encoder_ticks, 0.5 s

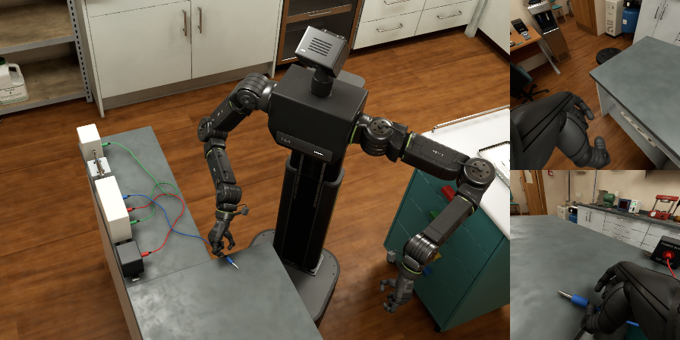R joints -8 33 -32 119 -3 -51 82, 414 -120 28, 19 49 -85, 93 -36 0, 12, tips 14 22 90, 15 56 91, 6 37 62, -8 34 55, -18 33 50. L joints 79 93 -92 113 -100 50 -110, 440 400 202, -1 -52 -85, -77 -54 34, 18, tips 13 -18 90, 14 -61 92, 5 -36 62, -9 -34 55, -18 -33 50. Torso joints 852. Base. Camera 1400 335 1670, -62 -24 -74, -43 90 7
1958,2429,1678,3401,2015,1465,2977,12,14,22,90,15,56,91,6,37,62,-8,34,55,-18,33,50,2942,3105,1000,3331,908,2620,796,18,13,-18,90,14,-61,92,5,-36,62,-9,-34,55,-18,-33,50,852,0,0,2048

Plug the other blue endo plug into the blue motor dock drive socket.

1975,2379,1657,3318,1978,1508,2979,3,15,26,90,16,47,91,6,37,62,-8,34,55,-18,33,50,2942,3105,1001,3332,909,2620,796,18,14,-18,90,14,-61,91,5,-37,62,-9,-34,55,-18,-33,50,851,0,0,2048
